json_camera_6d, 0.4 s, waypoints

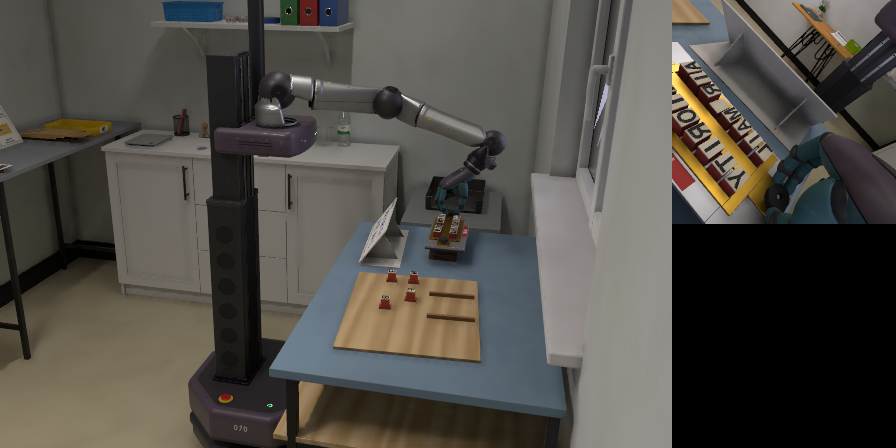R 352 -41 2104, -1 94 34, -100 0 -4, 20, tips 15 29 124, 24 65 125, 6 64 125, -10 42 56, -22 41 51. Base. Camera 750, 1 -94 -34
{"arm": {"position": [0.352, -0.041, 2.104], "rotation": [0.038, 0.339, -0.940, -0.999, 0.004, -0.039], "gripper": 0.020, "thumb": [0.015, 0.029, 0.124], "index": [0.024, 0.065, 0.125], "middle": [0.006, 0.064, 0.125], "ring": [-0.010, 0.042, 0.056], "little": [-0.022, 0.041, 0.051]}, "base": [0.000, 0.000, 0.000]}

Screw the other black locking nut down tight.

{"arm": {"position": [0.352, -0.043, 2.105], "rotation": [0.697, 0.252, -0.671, -0.717, 0.234, -0.657], "gripper": 0.036, "thumb": [0.015, 0.022, 0.124], "index": [0.024, 0.074, 0.125], "middle": [0.006, 0.074, 0.125], "ring": [-0.009, 0.039, 0.059], "little": [-0.022, 0.040, 0.055]}, "base": [0.000, 0.000, 0.000]}
